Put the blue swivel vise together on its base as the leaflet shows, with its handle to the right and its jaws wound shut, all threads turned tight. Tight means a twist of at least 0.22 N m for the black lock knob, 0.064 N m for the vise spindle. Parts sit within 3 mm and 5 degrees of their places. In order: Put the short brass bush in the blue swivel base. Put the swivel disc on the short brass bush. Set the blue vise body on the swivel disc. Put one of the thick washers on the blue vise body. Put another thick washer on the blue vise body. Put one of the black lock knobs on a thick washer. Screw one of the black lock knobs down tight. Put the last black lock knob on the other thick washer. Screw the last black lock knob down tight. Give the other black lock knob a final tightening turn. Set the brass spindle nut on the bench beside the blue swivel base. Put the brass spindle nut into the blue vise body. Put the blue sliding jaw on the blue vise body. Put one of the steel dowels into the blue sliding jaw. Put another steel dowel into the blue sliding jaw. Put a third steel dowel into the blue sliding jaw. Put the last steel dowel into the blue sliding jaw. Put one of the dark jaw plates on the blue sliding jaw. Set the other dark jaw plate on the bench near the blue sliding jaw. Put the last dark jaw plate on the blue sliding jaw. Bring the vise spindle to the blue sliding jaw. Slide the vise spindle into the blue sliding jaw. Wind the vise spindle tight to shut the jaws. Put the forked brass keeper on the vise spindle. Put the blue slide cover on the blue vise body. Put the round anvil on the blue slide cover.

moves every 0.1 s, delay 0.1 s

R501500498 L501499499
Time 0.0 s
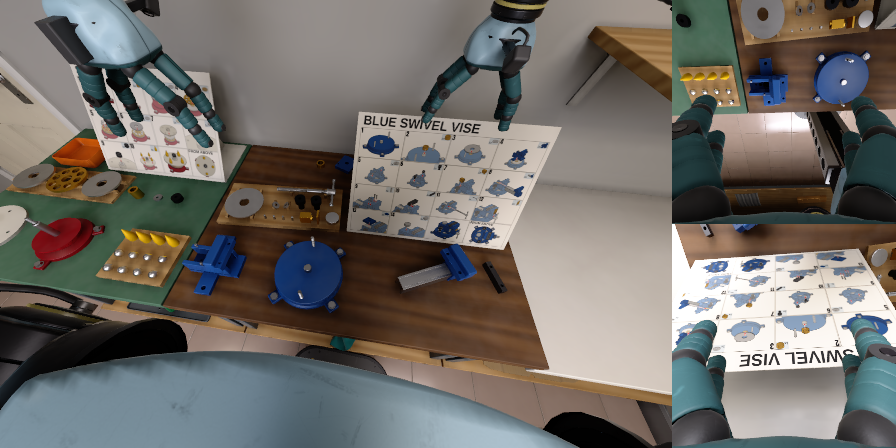C556 R561557348500600500402500518112t519434631i519566631m481566631r481434631e589516278 L443546322500600500598500482112t519566631i519434631m481434631r481566631e397505262

L499499499
L495499499501498500500
R500499499 L488499498501496499500
L479498498502494498500e490508489
L470499498502491497500e487511485
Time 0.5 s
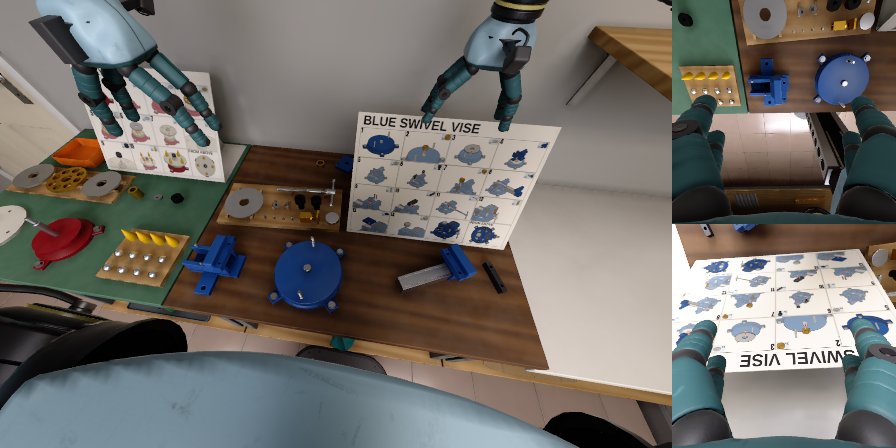C556 R561557348500600500402500518112t519434631i519566631m481566631r481434631e589516278 L441546322500600500599500484112t519566631i519434631m481434631r481566631e395506262

L463501497503489495500e484516482
L459504496502488494500e480523481
L458509495502488493500e479529482
L460516495500489493500
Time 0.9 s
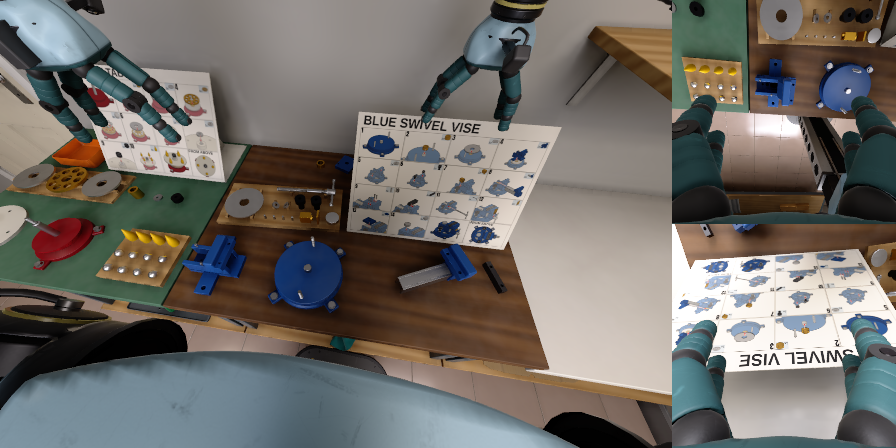C556 R560557348500600500402500518112t519434631i519566631m481566631r481434631e589516278 L431546322505600503600495494112t519566631i519434631m481434631r481566631e389513255

L466522495499491492500
L474527497498493491500e482544496
L484531500498496492500e485546505
L495532504497500493500e489545514
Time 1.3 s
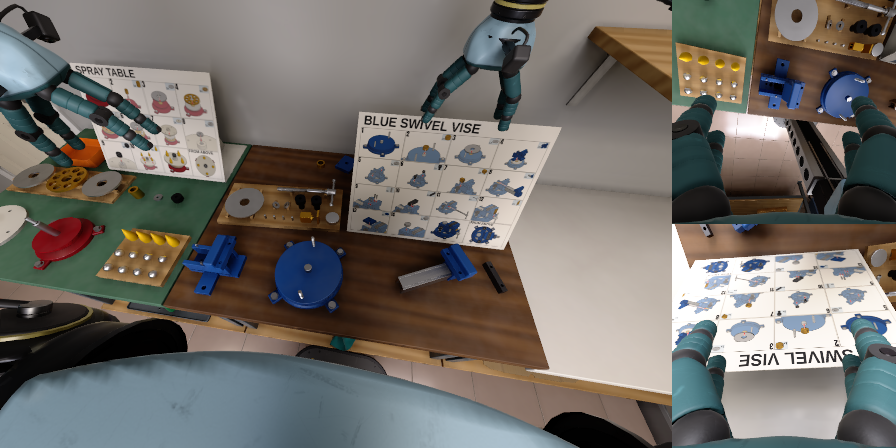C556 R561557348500600500402500518112t519434631i519566631m481566631r481434631e589516278 L416554321518598505598482508112t519566631i519434631m481434631r481566631e382527250

L506531508497504495500e493542522
L515528511497507498500e497538530
L523523513498509501500e502530535
L527517514499510504500e507521538
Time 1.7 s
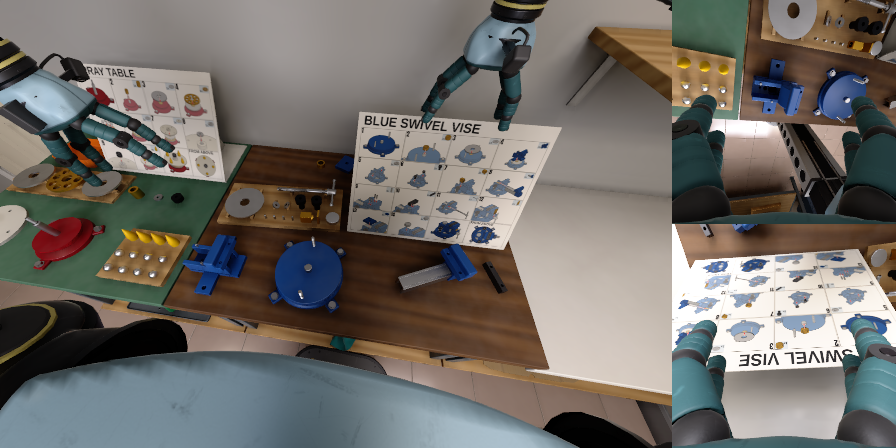C556 R561557348500600500402500518112t519434631i519566631m481566631r481434631e590516278 L415564323526597502596474508112t519566631i519434631m481434631r481566631e379542256

Re499501500 L528511514500511507500e509513537
L527505513501511509500e512505535
Re498499501 L524500512502510510500e512496532
L520497510503508511500e512492526
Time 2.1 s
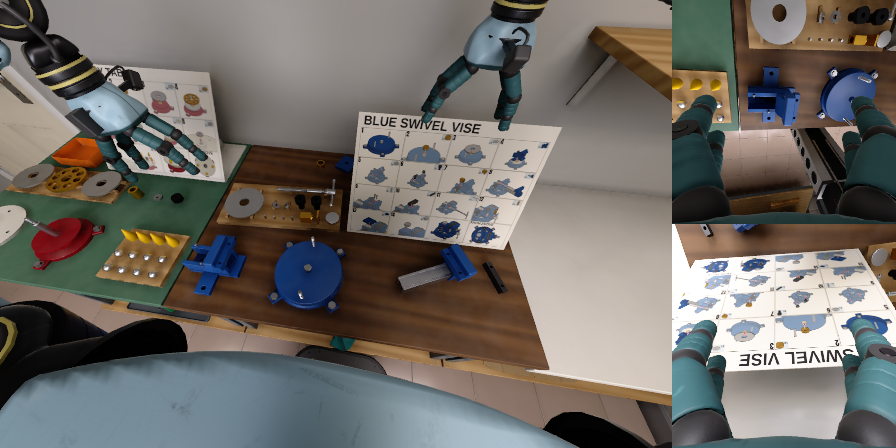C556 R561557348500600500402500518112t519434631i519566631m481566631r481434631e590516278 L425571329518598497598481494112t519566631i519434631m481434631r481566631e382548269

L516495508503507511500e511491522
L512494506503505510500e510490518
L509495504502504507500e508490513
L506496502502502505500
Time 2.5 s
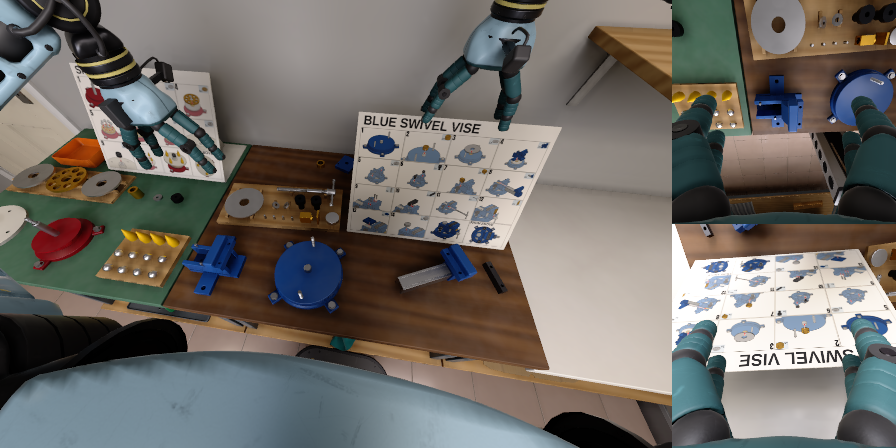C556 R560557348500600500402500518112t519434631i519566631m481566631r481434631e589516278 L431570333505600498599495484112t519566631i519434631m481434631r481566631e385545278

hold
hold
L500499499
hold
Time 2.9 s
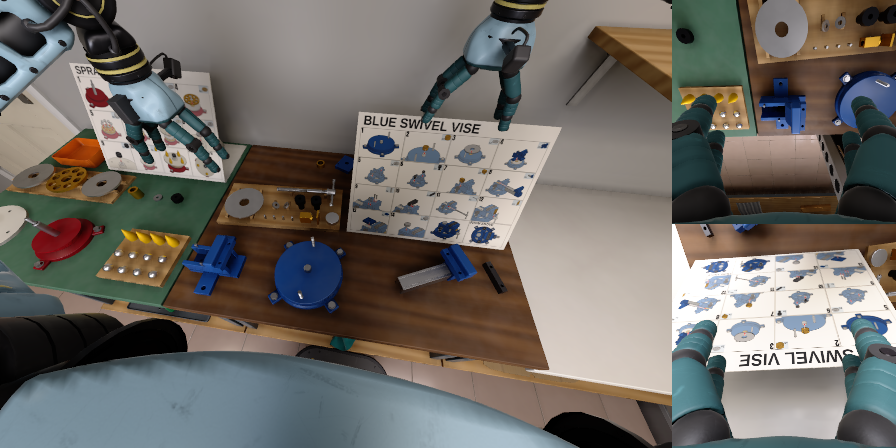C556 R560557348500600500402500518112t519434631i519566631m481566631r481434631e589516278 L432569334500600500598500482112t519566631i519434631m481434631r481566631e386543280

hold
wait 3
L502498497
hold
hold
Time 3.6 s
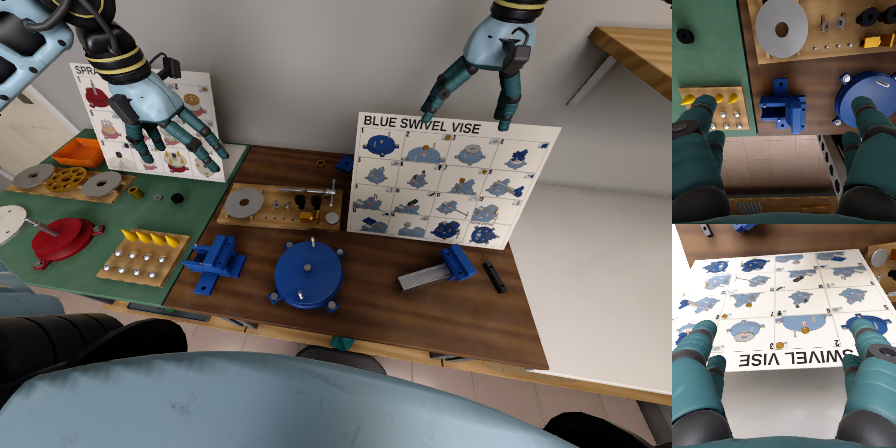C556 R560557348500600500402500518112t519434631i519566631m481566631r481434631e589516278 L432569334500600500598500482112t519566631i519434631m481434631r481566631e386543280

hold
R506501491
R513503482
R523505469
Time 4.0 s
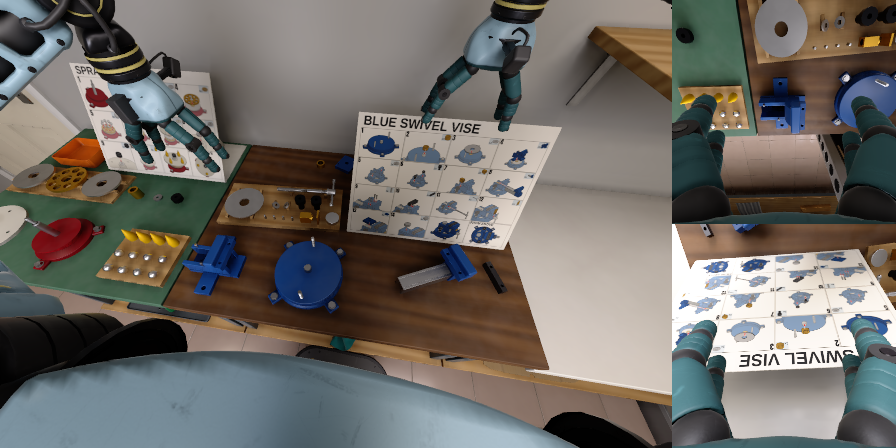C556 R561557347500600500402500518112t519434631i519566631m481566631r481434631e590515277 L433569333500600500598500482112t519566631i519434631m481434631r481566631e386543279

R530507459
R534508453
R536509450
R537510449
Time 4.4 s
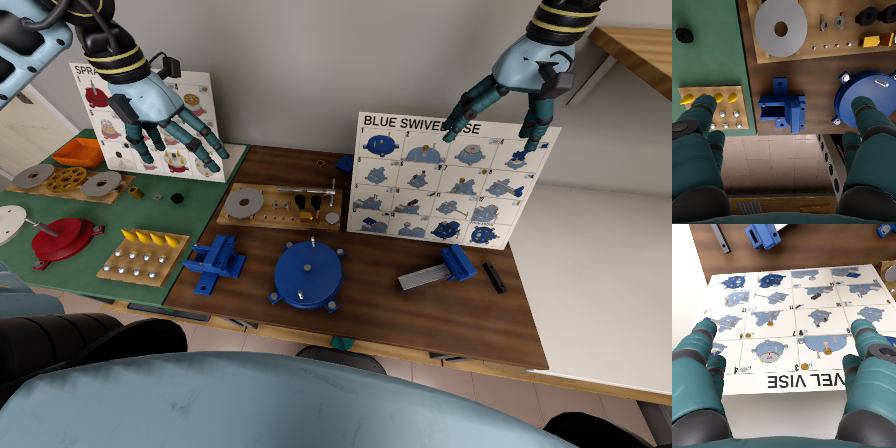C556 R570559335500600501402500518112t519434631i519566631m481566631r481434631e605515266 L433568333501600500598499482112t519566631i519434631m481434631r481566631e386543280

R537510448
R537509449
R536509449
R537510448
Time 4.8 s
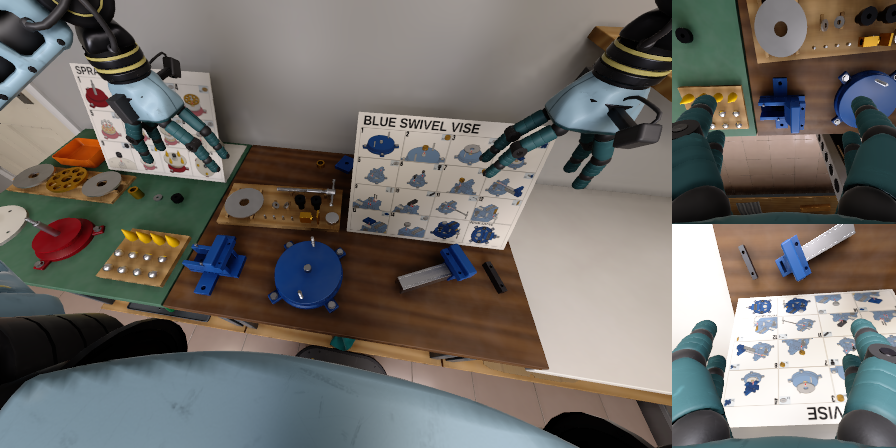C556 R583563317500600501402500518112t519434631i519566631m481566631r481434631e619521250 L432569334501600500598499482112t519566631i519434631m481434631r481566631e386543280

R536510449
R535509451
R533508454
R526507463
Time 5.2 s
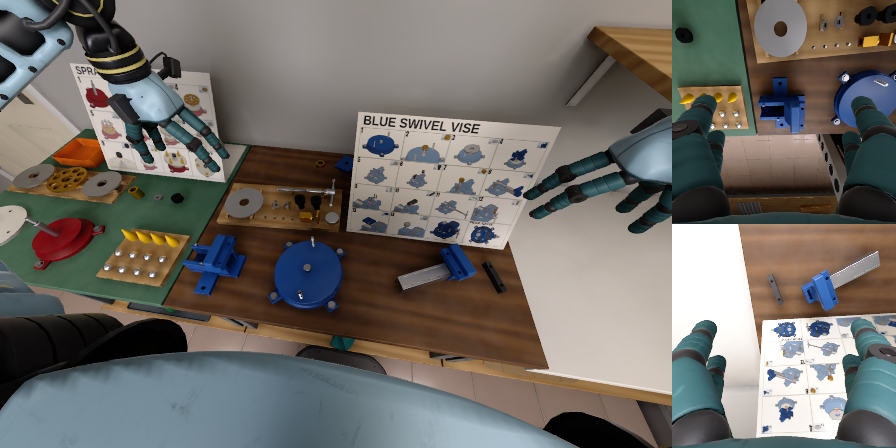C556 R595566301500600501402499518112t519434631i519566631m481566631r481434631e628533232 L432568334501600500598499482112t519566631i519434631m481434631r481566631e386543280

R519505473
R511503484
hold
hold
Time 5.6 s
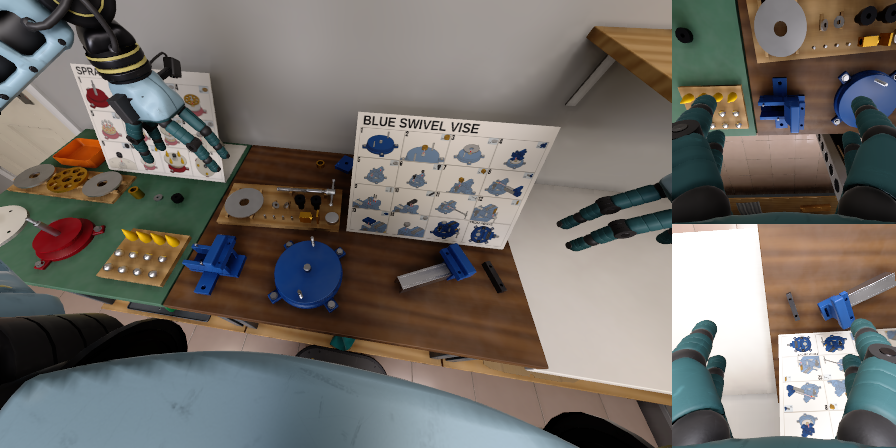C556 R604569289500600501402500518112t519434631i519566631m481566631r481434631e630543223 L432568334500600500598500482112t519566631i519434631m481434631r481566631e386543280

hold
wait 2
R500499498
hold
hold
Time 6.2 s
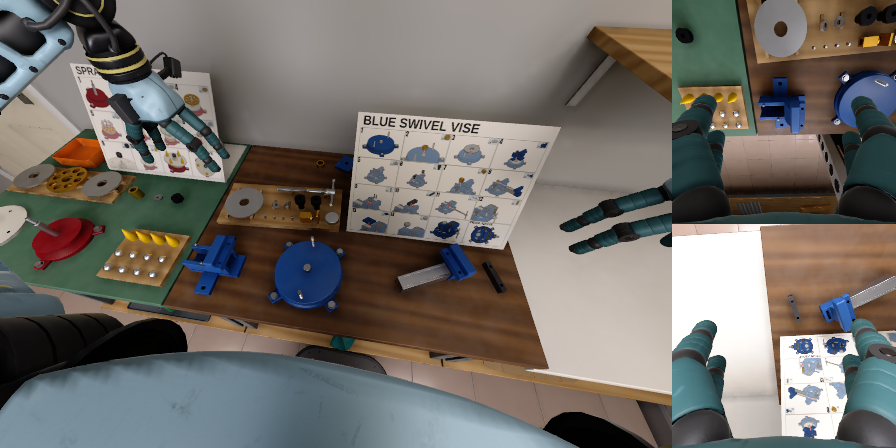C556 R605569288500600500402500518112t519434631i519566631m481566631r481434631e630543223 L432568334500600500598500482112t519566631i519434631m481434631r481566631e386543280

hold
B499502505
B496508518
R498499498 B491515535
B488521550
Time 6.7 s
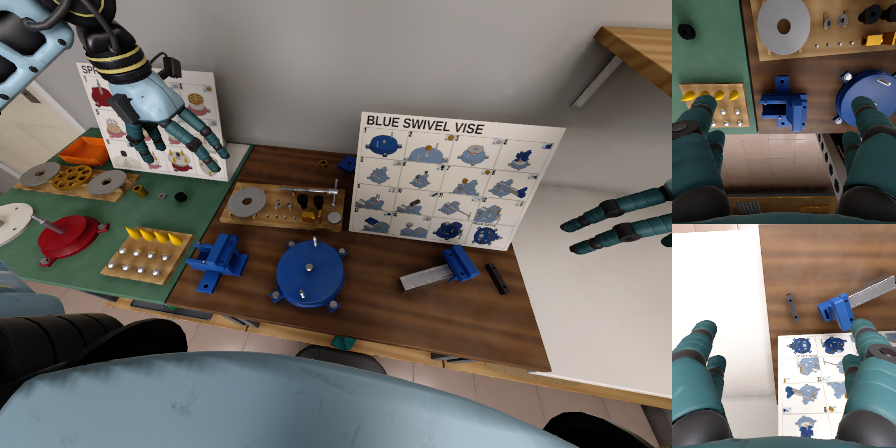C556 R604569288500600500402500518112t519434631i519566631m481566631r481434631e629543222 L432568334500600500598500482112t519566631i519434631m481434631r481566631e385543280

B486525558
B485526558
B487522551
B491516538
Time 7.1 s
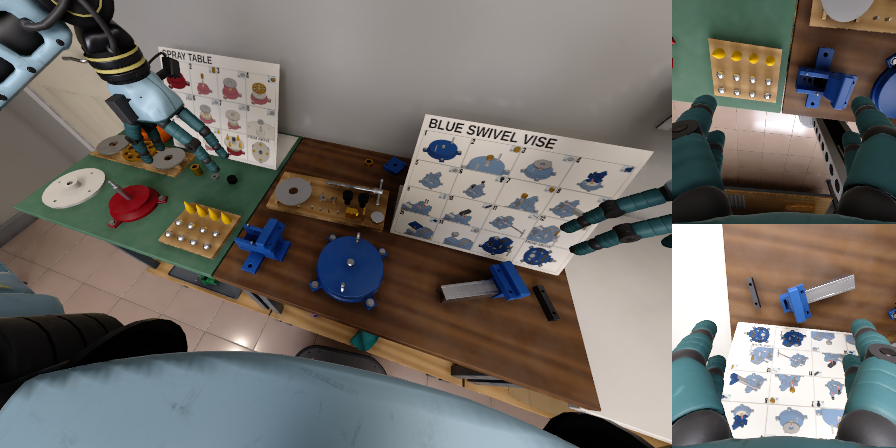C556 R604568288500600500402500518112t519434631i519566631m481566631r481434631e629543224 L432569333500600500598500482112t519566631i519434631m481434631r481566631e383543277

L505499499500501501500 B495508520
hold
L504499500
hold
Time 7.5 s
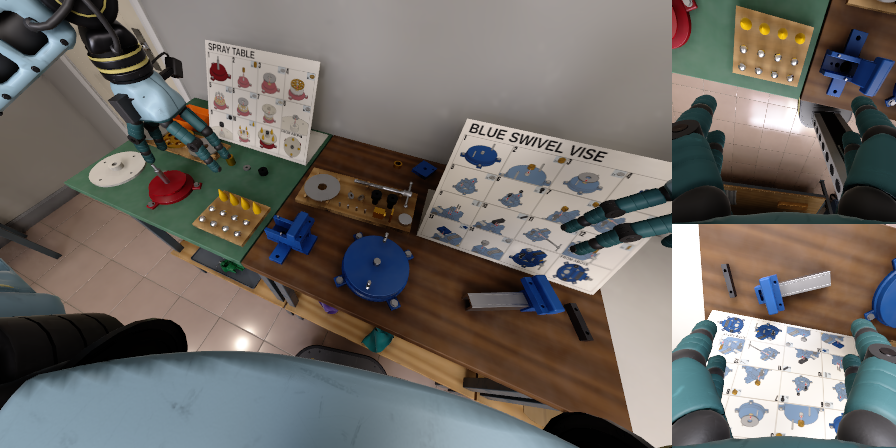C556 R605568288500600500402500518112t519434631i519566631m481566631r481434631e631543223 L433569334500600500598500481112t519566631i519434631m481434631r481566631e388543281

hold
hold
hold
hold
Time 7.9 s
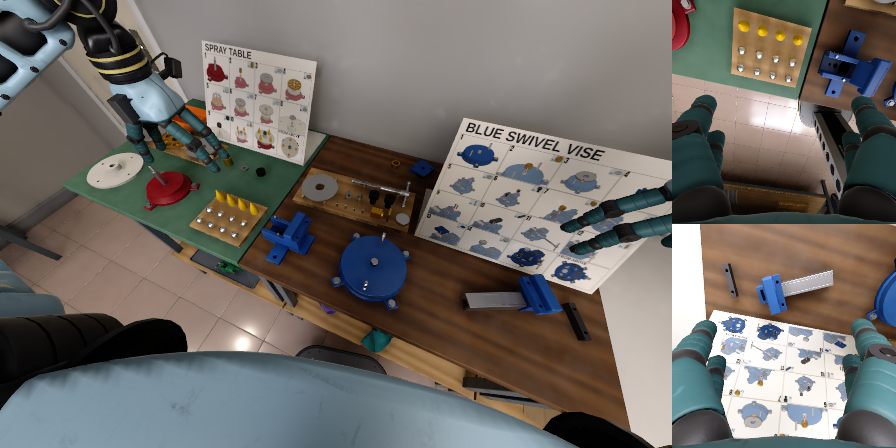C556 R605569288500600500402500518112t519434631i519566631m481566631r481434631e630543222 L432569334500600500598500481112t519566631i519434631m481434631r481566631e386543280

hold
L501500499
R500505499e500505500 L500505499e500505500
R499512498e500513500 L499513499e500513500
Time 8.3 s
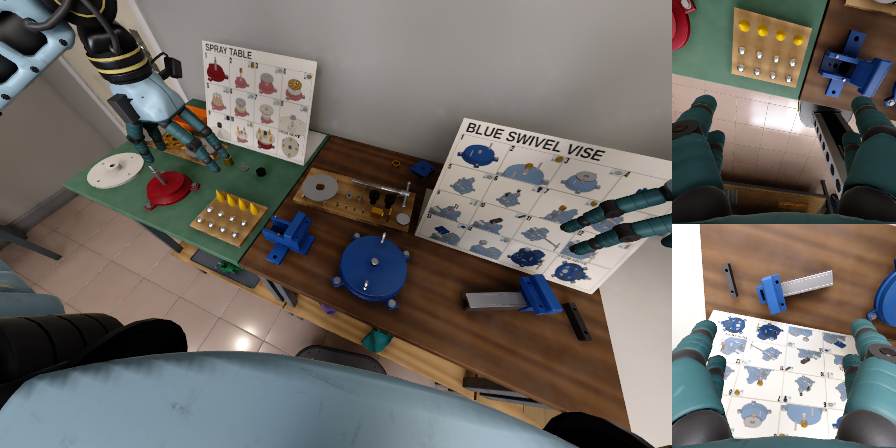C556 R605569288500600500402500518112t519434631i519566631m481566631r481434631e630543222 L432569334500600500598500481112t519566631i519434631m481434631r481566631e386543280

R499521499e500521500 L499521499e500522500
R500528499e500526500 L499528499e500527500
R500531499e500528499 L500531499e499528499
R500529499e500527500 L500529499e500527500
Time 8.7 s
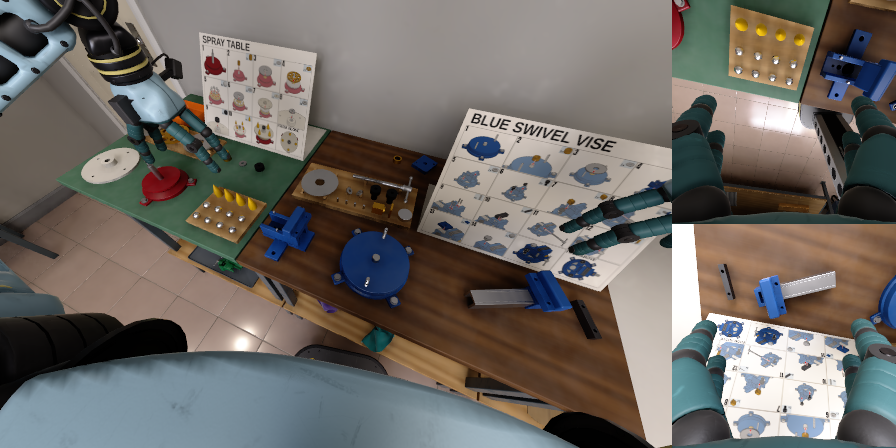C556 R605569288500600500402500518112t519434631i519566631m481566631r481434631e630545222 L432569334500600500598500481112t519566631i519434631m481434631r481566631e386544280

R500527499e500527500 L500527498e500526500
R500525499e500526501 L500525498e500527501
R500521499e500524502 L500521499e501525502
R500513499e500517502 L500513499e501518502
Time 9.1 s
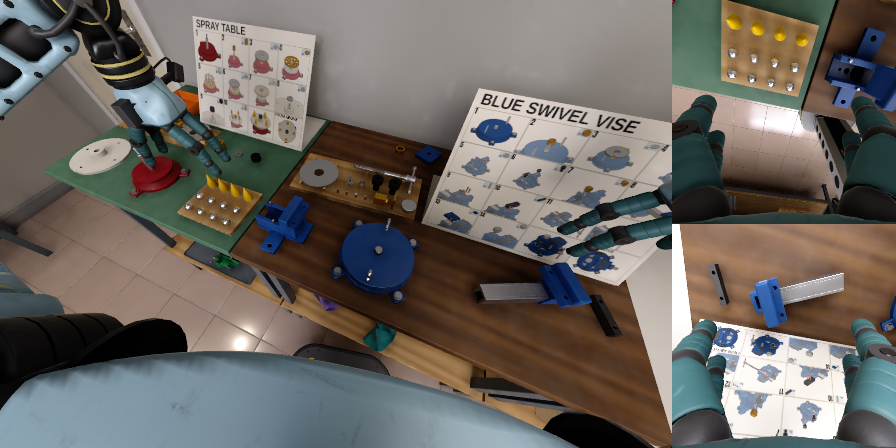C556 R605570288500600500402500518112t519434631i519566631m481566631r481434631e630544222 L432570334500600500598500481112t519566631i519434631m481434631r481566631e386543280

hold
hold
hold
hold
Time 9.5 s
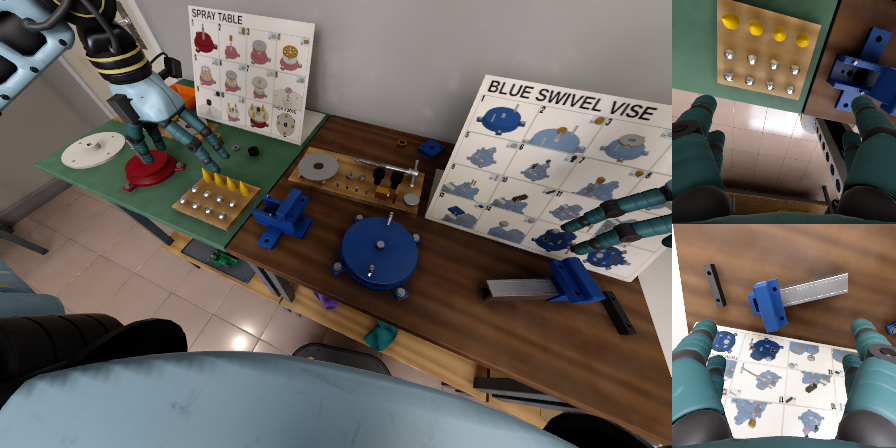C556 R605569288500600500402500518112t519434631i519566631m481566631r481434631e630544222 L433569334500600500598500481112t519566631i519434631m481434631r481566631e386543280

hold
R495502508502500500500t500507500i500493500m500493500r500507500
R490505517504500499500t500512500i500488500m500488500r500512500
R481508529506500498500t500512500
R471510536508501498500t500511500i500489500m500489500r500511500
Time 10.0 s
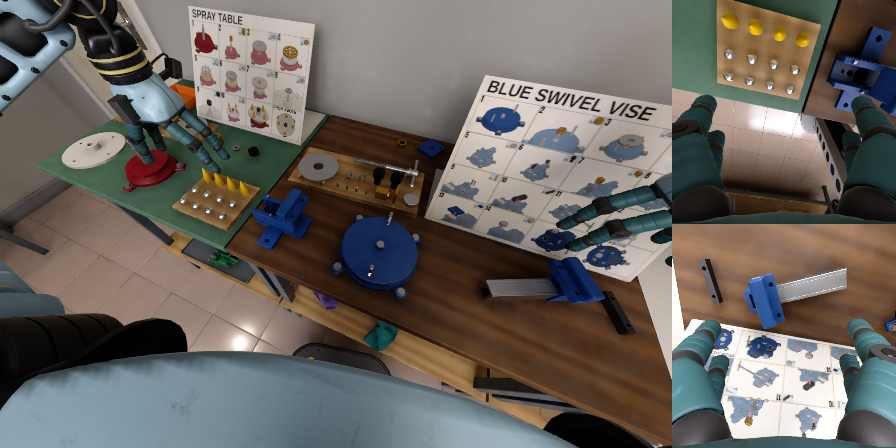C556 R603570291500600502402500518104t519440632i519560632m481560632r481440632e630542224 L432569334500600500598500481112t519566631i519434631m481434631r481566631e386543280

R460511537510501498500t500511500i500489500m500489500r500511500e494476528
R452511534510500498500t500511500i500489500m500489500r500511500e491474531
R447510531510500498500t500511500i500489500m500489500r500511500e488473534
R445510529510500499500t500511500i500489500m500489500r500511500e485475537
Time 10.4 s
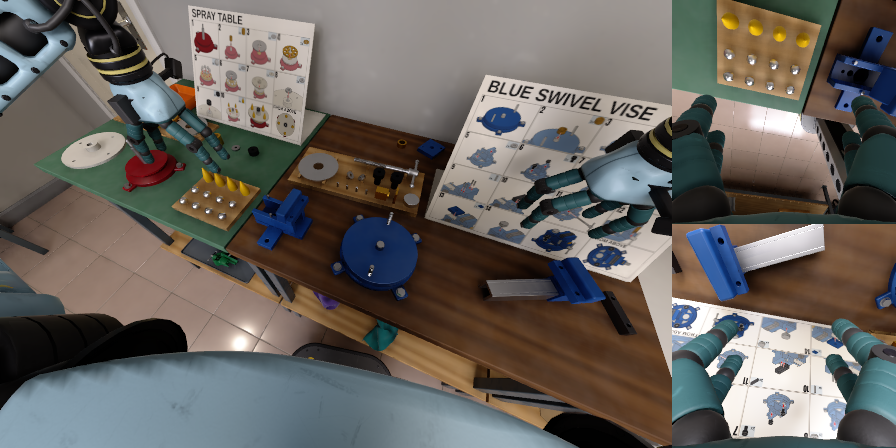C556 R590573304504599512402502519077t519454631i519547632m481547632r481453632e628534234 L433569334500600500598500481112t519566631i519434631m481434631r481566631e386543280

R444510528510500499500t500511500i500489500m500489500r500511500e481476540
R444510528510500499500t500511500i500489500m500489500r500511500e477477542
R444511528510500500500t500505500i500490500m500490500r500510500e472479544
R444511529510500500500t500504499i500495499m500495499r500505499
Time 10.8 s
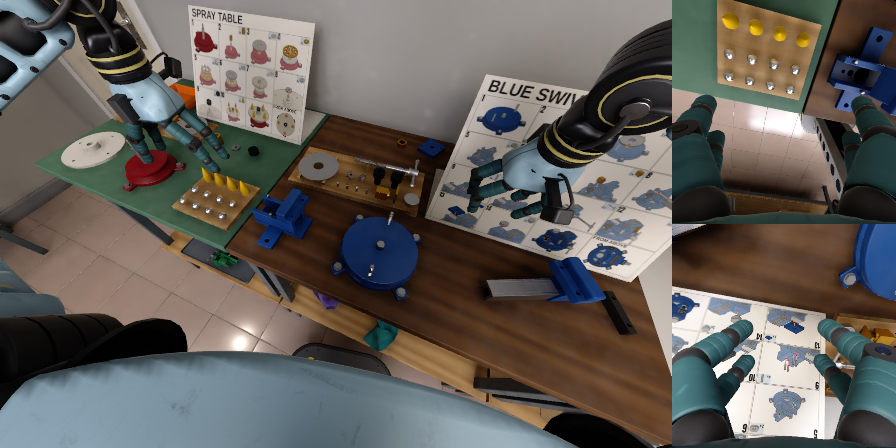C556 R571577315507597523402502520052t519467631i519535632m481535632r481465632e621524249 L433569334500600500598500481112t519566631i519434631m481434631r481566631e386543280

R444511529509500500500
R446511529509500499500t500507498i500492498m500492498r500508498
R453510530509500499500t500500501i500499500m500499500r500501500
R460510531509500499500t500504500i500492499m500492499r500508499e455479526
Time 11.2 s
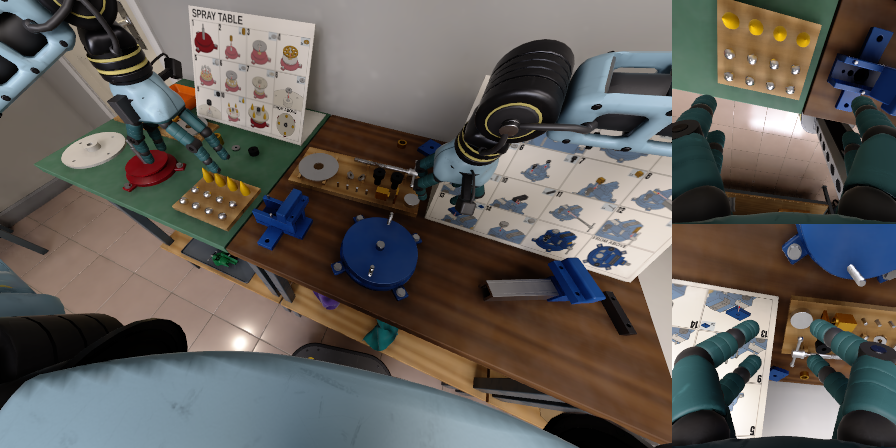C556 R551581326509594533402502520041t519472630i519529631m481529631r481471631e608518265 L433569334500600500598500481112t519566631i519434631m481434631r481566631e386543280

R471510535509500500500t500498501i500501501m500501501r500499501e440458511
R484510545511500499500e443465509
R496509554512501498500e460490515
R507510559512501499500e479513521
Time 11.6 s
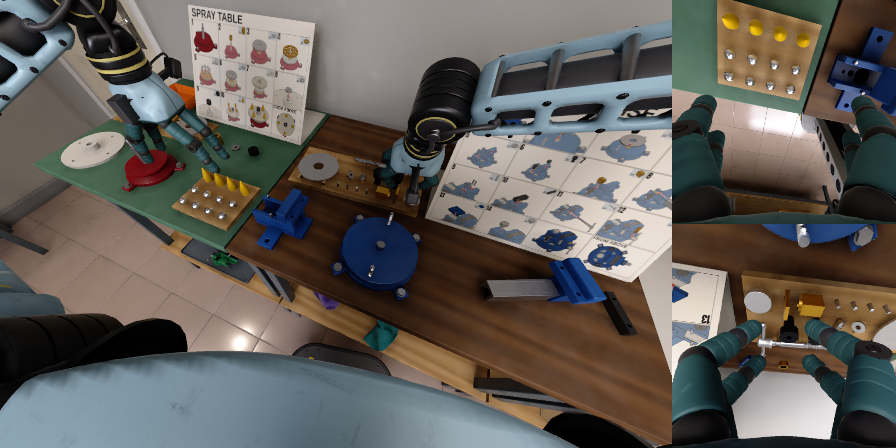C556 R539585339511590542402502521037t519473631i519526631m481526631r481474631e589508272 L433569333500600500598500481112t519566631i519434631m481434631r481566631e387543280

R515511560511500499500e491525523
R519511560510500499500e500535524
R519510559510500498500e501541524
R519510558510501498500e499544523
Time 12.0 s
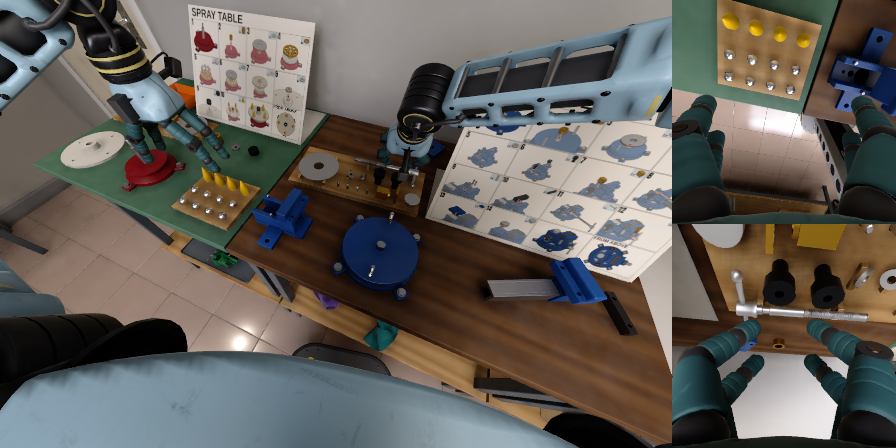C556 R541589359512585552402501522039t519472631i519527631m481527631r481473631e584515280 L433569333500600500598500481112t519566631i519434631m481434631r481566631e387543280

R519511558511501498500e493543521
R520511558511501498500e485538519 L500499499
R520511557511500498500
R519509555510500498500
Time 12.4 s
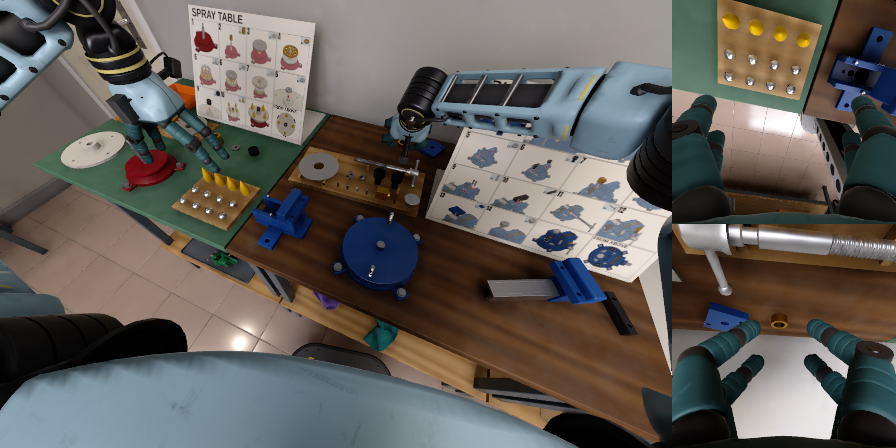C556 R547593381514578560403501522039t519472631i519527631m481527631r481473631e582530288 L433569333500600500598500481112t519566631i519434631m481434631r481566631e387543280

R516510547509500498500
R512513533507500499500
R508513518
R505508507
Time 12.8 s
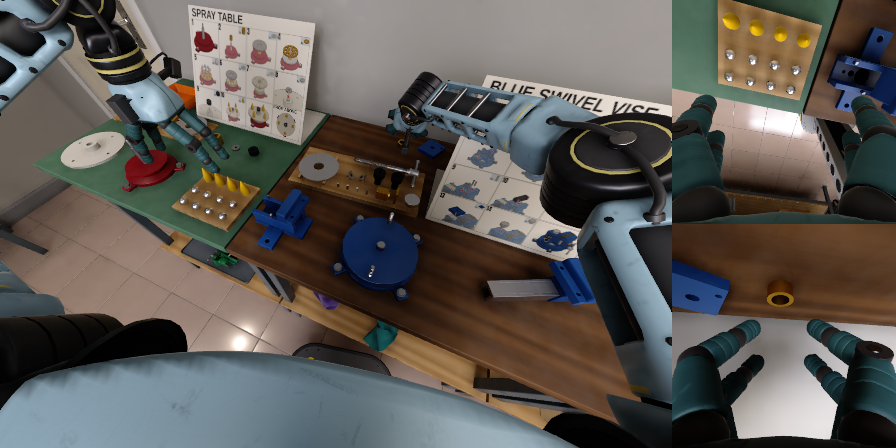C556 R553598401516571568403500522039t519472631i519527631m481527631r481473631e572543293 L432569333500600500598500481112t519566631i519434631m481434631r481566631e387543279

hold
hold
R501500498
hold
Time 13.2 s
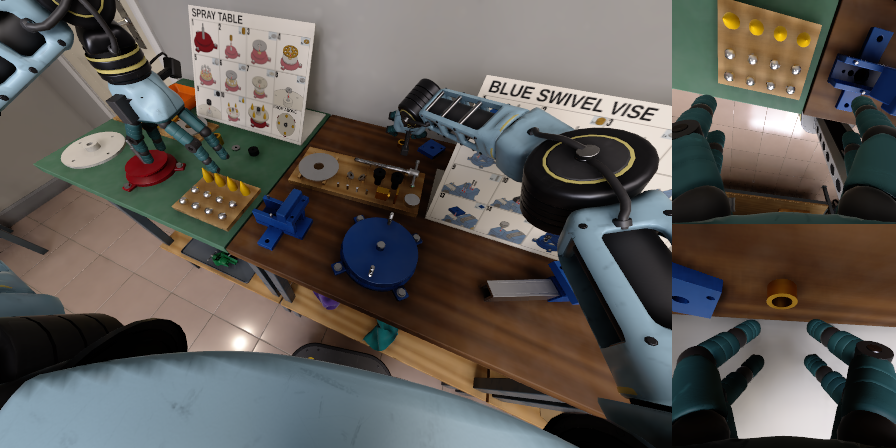C556 R554600403516570570403500522039t519472631i519527631m481527631r481473631e570546293 L432569333500600500598500481112t519566631i519434631m481434631r481566631e387543280

R501502498
R501508498
R501514498
R501517498
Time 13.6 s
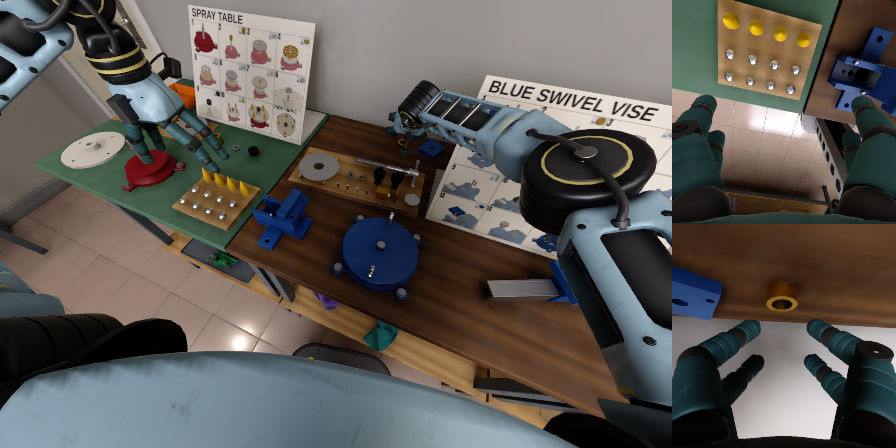C556 R554601403516570570403500522039t519472631i519527631m481527631r481473631e570547293 L432569333500600500598500481112t519566631i519434631m481434631r481566631e387543280

R501515498t500510500i500490500m500490500r500510500
R501509498t500503499i500495499m500495499r500505499
Rt500502500i500497500m500497500r500503500
Rt500505500i500494500m500494500r500506500
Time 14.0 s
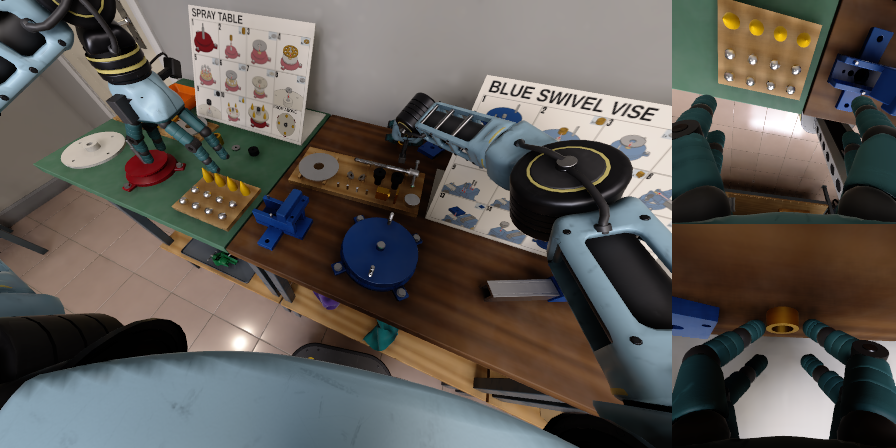C556 R555607403516570570403500522028t519478631i519522631m481522631r481478631e569550293 L432569333500600500598500481112t519566631i519434631m481434631r481566631e387543280

Rt500504500i500495500m500495500r500505500
Rt500505500i500495500m500495500r500505500
Rt500503499i500494498m500496498r500504498
Rt500508497i500487495m500490496r500510496
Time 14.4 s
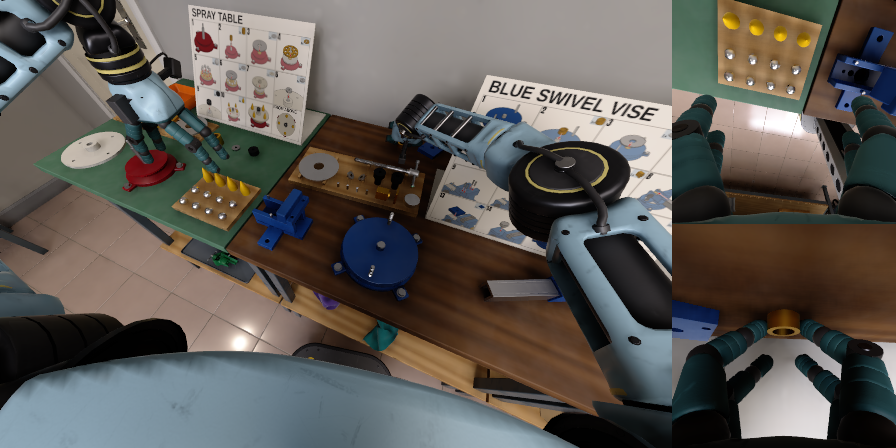C556 R555607403516570570403500522025t519479631i519520632m481518631r481482631e569550293 L432569333500600500598500481112t519566631i519434631m481434631r481566631e387543280

Rt500512495i500480492m500483493r500517493
Rt500512495i500480492
R501495498t500513496i500479492m500489496r500511496
R500485497
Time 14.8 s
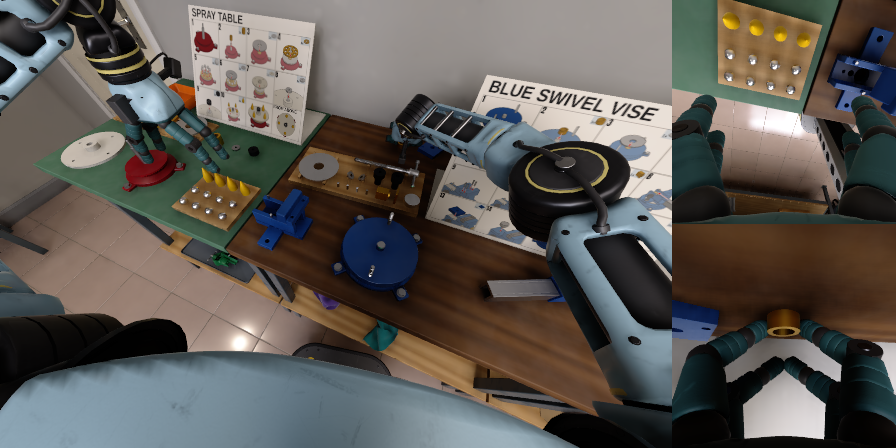C556 R555607403516570570403500522022t519481630i519519631m481506627r481494627e569550293 L432569333500600500598500481112t519566631i519434631m481434631r481566631e387543280

R499474492499498500500
R495465480497493499500
R491464465494487499500
R487472450492481499500t500512496i500480492m500495497r500505497e545459481
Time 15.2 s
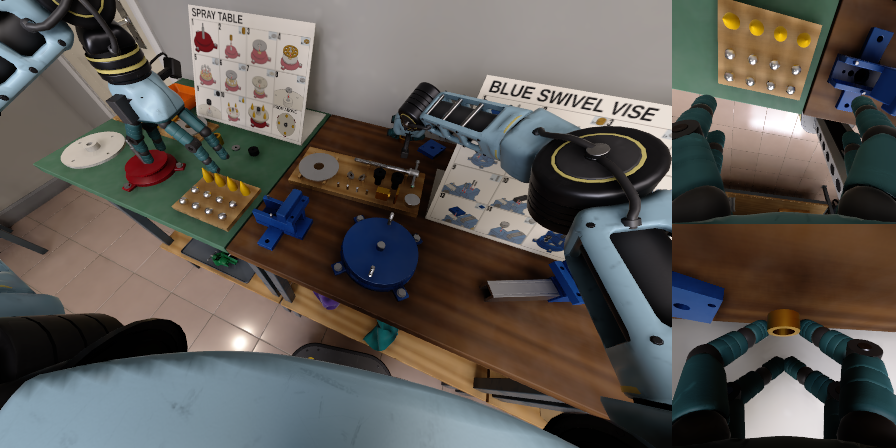C556 R554600401514570569402501519022t519481631i519519631m481506627r481494627e573544292 L433569333500600500598500481112t519566631i519434631m481434631r481566631e387543279

R484482440490477499500
R482490436490474499500i500481493m500495498r500505498
R481492435491473500500
R480492435493472501500i500479492m500494497r500506497
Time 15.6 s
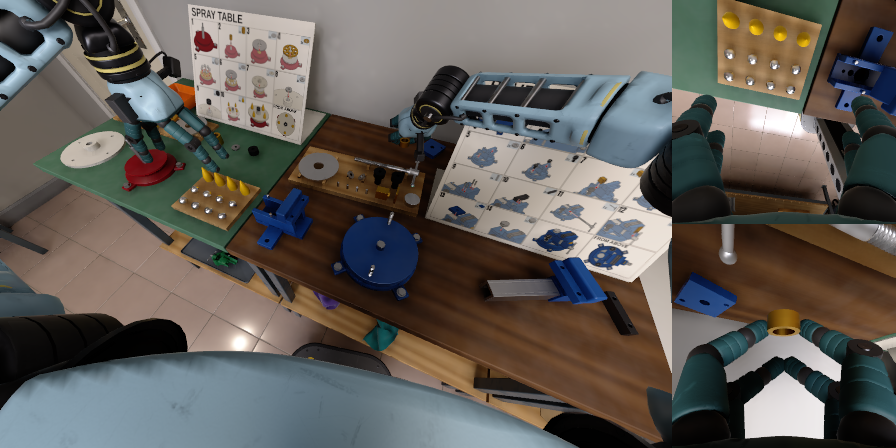C556 R548591382498577564400504493022t519481631i519519631m481506627r481494627e590530285 L432568333500600500598500481112t519566631i519434631m481434631r481566631e387543280

R481493435494472501500i500480492
R481493435496472502500e534496472
R481493435497472503500m500495498r500505498
R481493435499472504500
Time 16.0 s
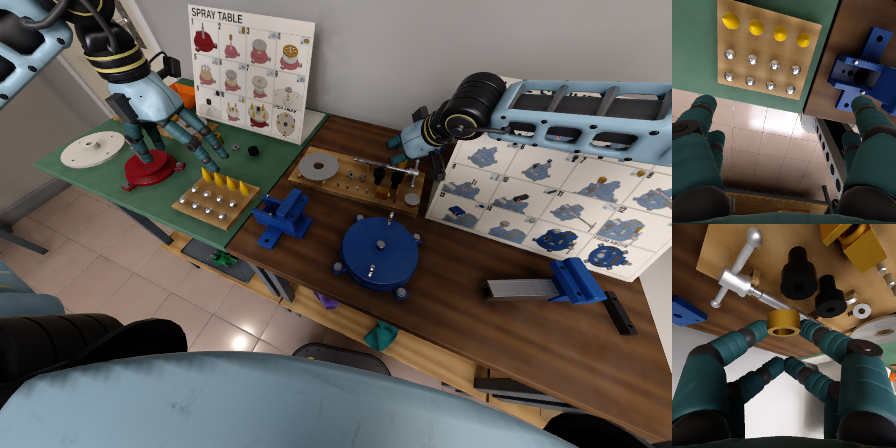C556 R540589359478581554408502460022t519481631i519519631m481506627r481494627e604527274 L432568333500600500598500481112t519566631i519434631m481434631r481566631e386543280

R481493436500472504500
R481493436502472505500
R480493436503473506500
R480494436504473507500t500511497i500481493r500504498e523514471
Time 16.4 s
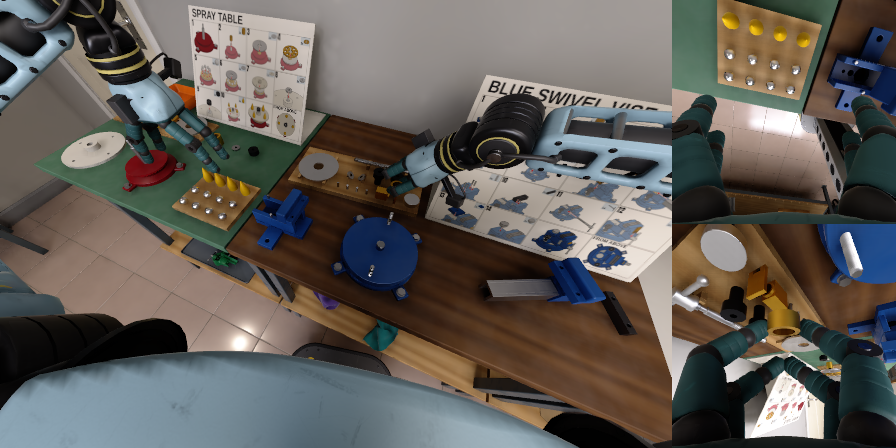C556 R533587336457579544427498432022t519481631i519519631m481506627r481494627e615529264 L432569334500600500598500481112t519566631i519434631m481434631r481566631e386543280

R481497438505474507500e519514473
R483507444506477507500
R487517456506482506500i500482493m500496498
R492524473503489504500t500510496m500497498r500503498
